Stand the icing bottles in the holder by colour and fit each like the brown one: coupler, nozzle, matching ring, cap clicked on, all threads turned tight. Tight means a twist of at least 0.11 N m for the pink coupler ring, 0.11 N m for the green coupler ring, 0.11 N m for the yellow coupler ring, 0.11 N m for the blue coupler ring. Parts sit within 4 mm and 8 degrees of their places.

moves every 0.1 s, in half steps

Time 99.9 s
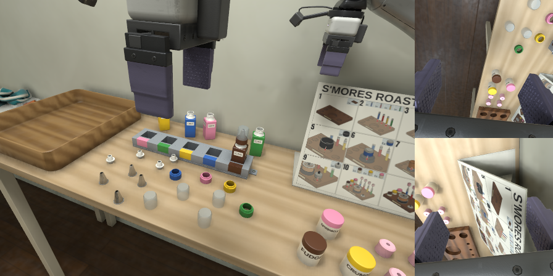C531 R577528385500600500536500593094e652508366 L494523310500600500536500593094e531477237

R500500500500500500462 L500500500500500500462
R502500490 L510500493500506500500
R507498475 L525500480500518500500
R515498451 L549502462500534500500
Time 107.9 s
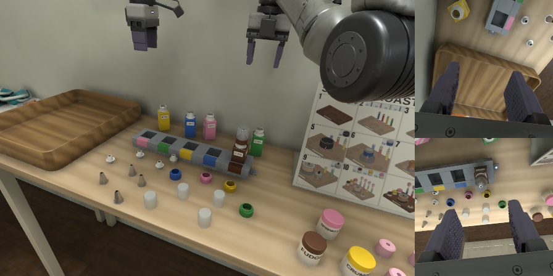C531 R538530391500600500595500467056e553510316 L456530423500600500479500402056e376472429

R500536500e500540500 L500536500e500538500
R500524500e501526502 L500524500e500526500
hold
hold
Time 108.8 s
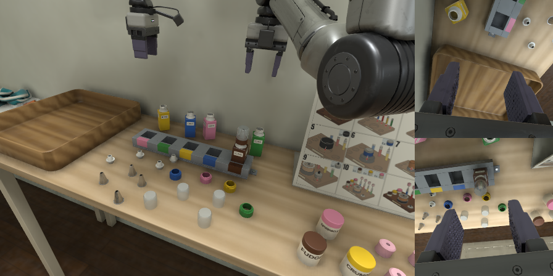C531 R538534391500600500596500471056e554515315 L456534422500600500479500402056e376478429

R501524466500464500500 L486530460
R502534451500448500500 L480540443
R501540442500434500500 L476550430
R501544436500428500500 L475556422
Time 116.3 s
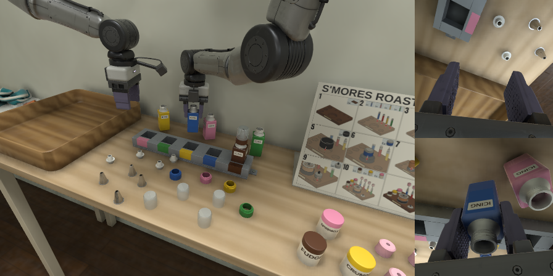C531 R495581422500600500600500498039e534516355 L448564399500600500492500400056e372488411

R555470403500530500500 L534534592500472500500
R555482396500530500500 L533536594500470500500
R556488394499530498500 L535536594500470500500
R553494401497530499500 L532534593500470500500
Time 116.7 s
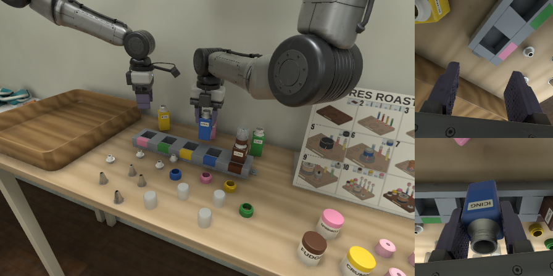C531 R506577401500600500597500477039e542518332 L455572418500600499513499401056e380491416

R548500412500526500500e534488410 L533534594500470500500
R534512439500520500500 L531532589502472499500
R521520463500514500500 L528530581502476499500
R506518487 L519522561500482500500
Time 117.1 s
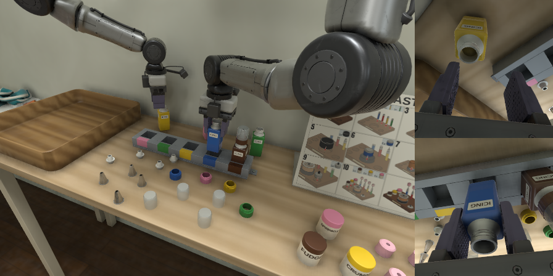C531 R512580389500600500593500464039e547516318 L461578436500600500532500405056e389495420

L513514542500486500500
L507508521
L503504508
hold
hold
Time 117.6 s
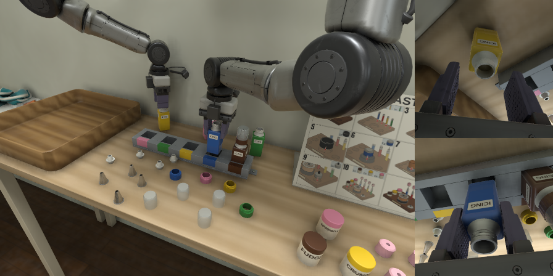C531 R512580389500600500593500464039e547516318 L462580440500600500536500407056e392496421

R501502502 L507508502
R501504502 L511520502
R503512501 L511536502
R502520499 L503548501
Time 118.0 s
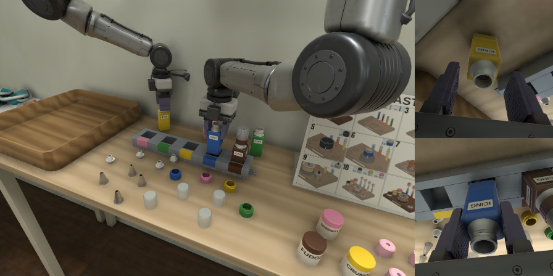C531 R512581390500600500593500464039e547516318 L464583440500600500536500407056e395498421

R500530500 L499546498
R498534501 L500532500
R500530500 L501518502
R500520500
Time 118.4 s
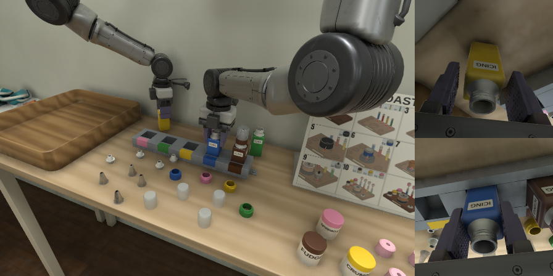C531 R512588390500600500593500464039e546516319 L464591440500600500536500407056e399500420

R500510500
R500504500500500500511 L500500500500500500480
hold
hold
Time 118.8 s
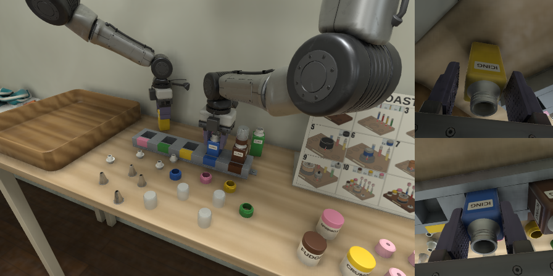C531 R512589390500600500593500464039e546517320 L464591440500600500536500407054e399500420

hold
hold
hold
R500496500 L500496500
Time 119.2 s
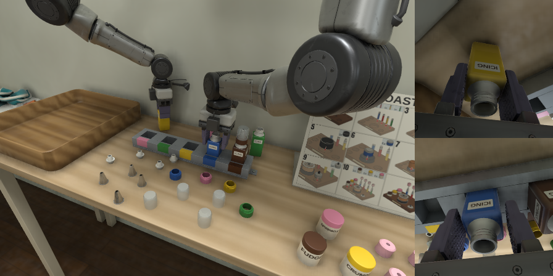C531 R512589390500600500593500464050e546517320 L464591440500600500536500407039e399500420

R500478500 L501480497e491490510
R500456500 L506462494500496500500
R503428501 L520452472500484500500
R510410503 L536452445500470500500
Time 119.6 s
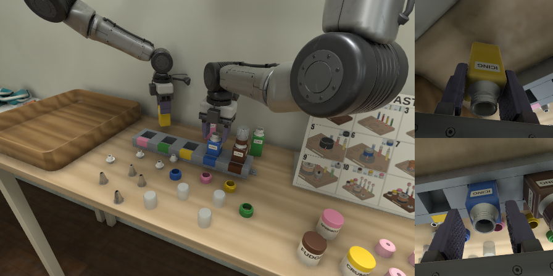C531 R512581390500600500593500464050e547516318 L465585438500600500540500408039e396499420

R536406511500496500500 L551462421500460500500
R562418521500492500506 L560472416500454500500
R590450532499490498500e567496521 L565482412500452500500
R604484536499488498500 L563486408500452500500
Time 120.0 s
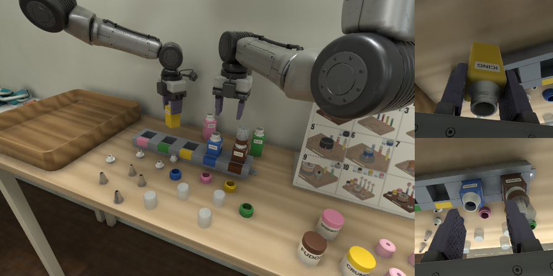C531 R523565393500600500595500468050e555515318 L477578422500600500566500425039e400505411

R609514540500488500500 L560490409500452500500
R606532537500488500500 L560492411500454500500
R588550533500490500500 L556498417500456500500
R565560524500492500500 L549504428500462500500e544526443
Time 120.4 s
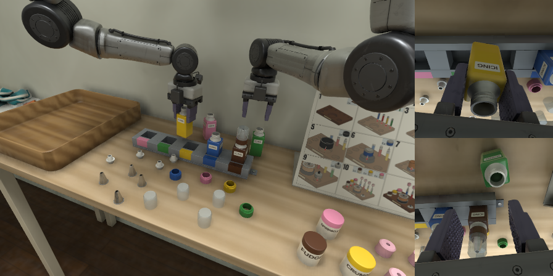C531 R544571401500600500597500476056e568513324 L489577404500600500587500450039e409513397

R534556512500494500500 L531516449500472500500
R512542504500496500500 L516520473500482500500
R500522500 L504514492500490500500
R498508501500498500500
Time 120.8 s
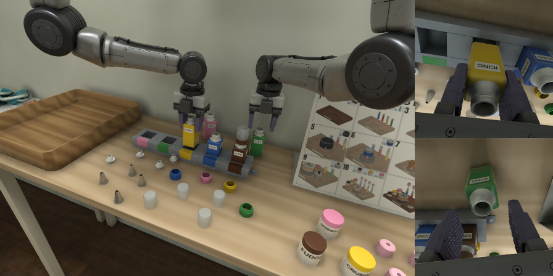C531 R549579402500600500598500479056e569513326 L493580397500600500593500463039e414515390

L500500500
hold
hold
L501502502
L503506501
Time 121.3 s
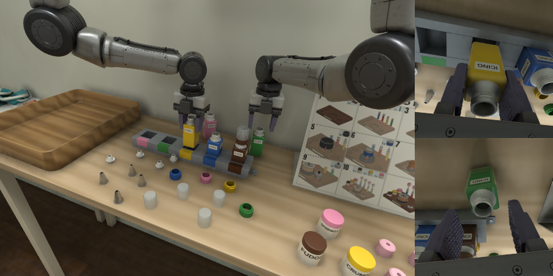C531 R548580402500600500598500480056e569513326 L493580396500600500593500464039e414515390

L503512501
L500520500
L500530500
L500536500
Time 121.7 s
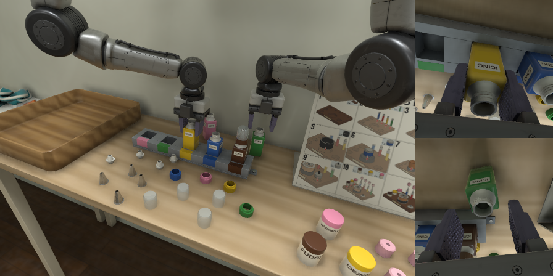C531 R548580402500600500598500480056e569513326 L494585397500600500593500464039e415516390

L502530499
L500518500
L500508500
L500504500500500500511
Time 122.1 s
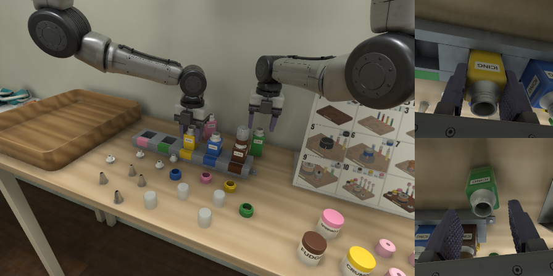C531 R548580402500600500598500480056e569513326 L494589397500600500593500464039e417516389

L500502500
hold
hold
hold
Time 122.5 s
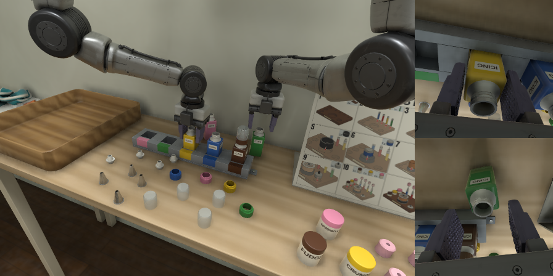C531 R548580402500600500598500480056e569513326 L494590397500600500593500464049e417516389

hold
L500496500
L500482500
L502464506500496500506
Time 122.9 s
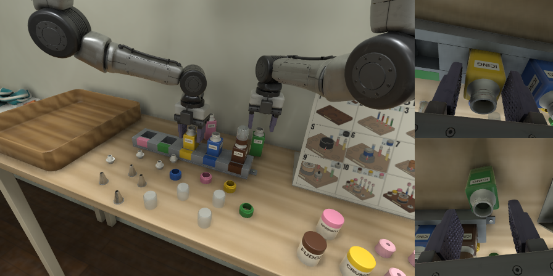C531 R548580402500600500598500480056e569513326 L494588397500600500593500464050e417516389

L516456526500480500500
L533456552500462500500e525500512
L549470574500448500500
L552486583500442500500
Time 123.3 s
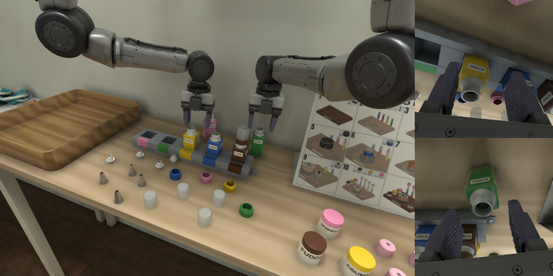C531 R548580402500600500598500480056e569513326 L498580404500600500598500481056e421516391

L551496580500444500500
L546498571500450500500
L534500556500462500500
L523500535500476500500
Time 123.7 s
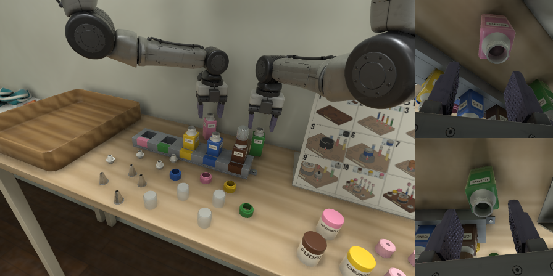C531 R549580403500600500598500480056e569513326 L509580420500600499598500521056e434516393

L510500516500488500500
hold
hold
hold
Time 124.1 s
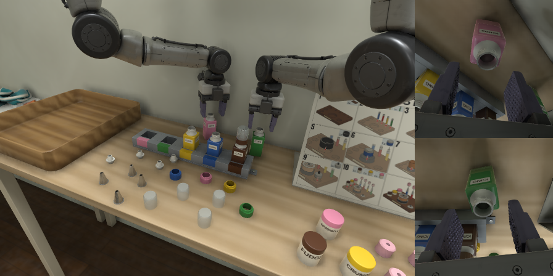C531 R548580402500600500598500480056e569513326 L510580422500600499596500526056e436516393

L498508505502498499500
L498518511502496499500
L497532510500496500500
L499542504
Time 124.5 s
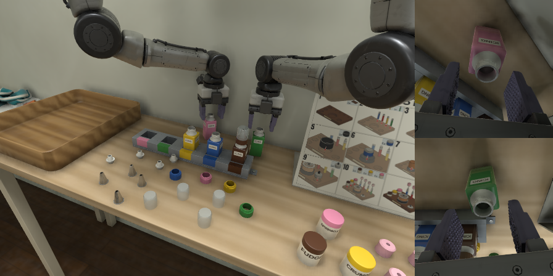C531 R548580403500600500598500480056e569513326 L509584424500600500596500528056e436516394

L500540500e511498507
L502528499
L500514500
L502508499
